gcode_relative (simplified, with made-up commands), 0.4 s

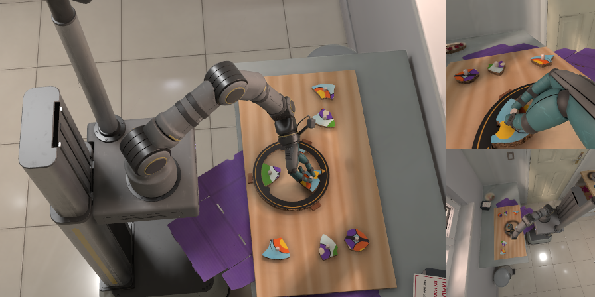R 501 9 814, 64 -41 -65, -54 -84 -1, 2, tips 13 28 105, 14 48 106, 6 37 59. Base. Camera 247 -712 2503, 0 44 -90, 100 -7 -3

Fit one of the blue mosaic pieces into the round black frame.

G91 G1 X1.2 Y-0.3 Z-5.8 A-0.1 B0.0 C0.4 S0.0
